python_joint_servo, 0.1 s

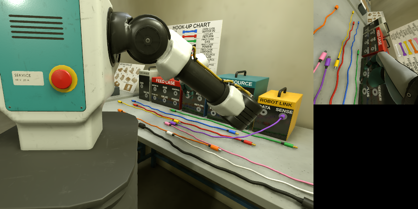R joints 8 56 120 40 -68 -2, 496 -418 166, 23 -31 -92, 92 37 11, 13, tips 15 27 124, 15 67 126, 6 43 74, -10 40 66, -21 39 59. Torso joints 319. Base. Camera -411 -177 377, 96 -8 -28, -7 -100 3
arm.servo_j([0.145, 0.973, 2.097, 0.691, -1.194, -0.032])
arm.gripper.move(0.013)
arm.move_thumb(0.015, 0.027, 0.124)
arm.move_index(0.015, 0.067, 0.126)
arm.move_middle(0.006, 0.043, 0.074)
arm.move_ring(-0.010, 0.040, 0.066)
arm.move_little(-0.021, 0.039, 0.059)
torso.move(0.319)
base.move(0.000, 0.000, 0.000)

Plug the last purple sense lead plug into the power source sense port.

arm.servo_j([0.092, 0.983, 2.123, 0.647, -1.179, 0.193])
base.move(0.000, 0.000, 0.001)
